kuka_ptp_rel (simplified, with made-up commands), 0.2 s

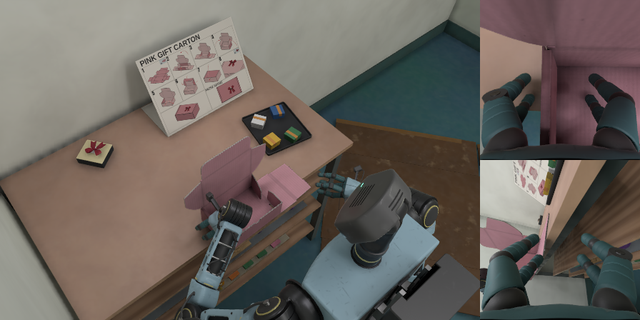R joints -25 -11 40 119 87 -72 78, 391 -292 786, 85 51 -17, 3 -36 -93, 60, tips 18 -38 131, 19 39 131, -19 36 131, -19 -35 131. L joints 38 30 -49 120 26 -103 148, 479 113 827, 47 3 -88, 3 -100 -2, 84, tips 19 50 131, 19 -50 131, -19 -50 131, -19 50 131. Torso joints 601. Base. Camera -102 502 2072, 46 -39 -79, -63 -78 2

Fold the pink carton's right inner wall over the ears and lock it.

R: PTP_REL {A1 -0.82, A2 0.60, A3 -3.84, A4 -3.98, A5 1.64, A6 3.74, A7 -3.47}
R: GRIP(54.2)
R: SET_thumb({thumb_x 0.0, thumb_y 2.1, thumb_z -0.5})
R: SET_index({index_x 0.0, index_y -4.3, index_z -0.4})
R: SET_middle({middle_x 0.0, middle_y -6.1, middle_z -0.5})
R: SET_ring({ring_x 0.0, ring_y 6.1, ring_z -0.5})
L: GRIP(83.5)
